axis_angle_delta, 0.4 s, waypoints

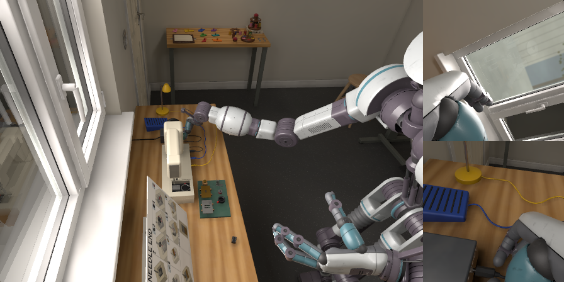R 794 -677 17, 42 19 -89, -13 -95 -27, 9, tips 24 37 133, 26 79 135, 9 54 92. L 573 308 591, 37 -93 6, -90 -33 28, 119, tips 21 14 152, 30 -130 154, 6 -130 154. Base. Camera 858 675 1136, -13 -75 -65, -99 12 5

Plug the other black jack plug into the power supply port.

right position: 0.2 0.0 0.0; gripper: 0.1; thumb: 0.0 0.3 0.0; index: 0.1 -0.8 0.0; middle: 0.0 0.0 0.0
left position: 0.0 0.0 0.0; thumb: 0.0 0.0 0.0
base: 0.0 0.0 0.0
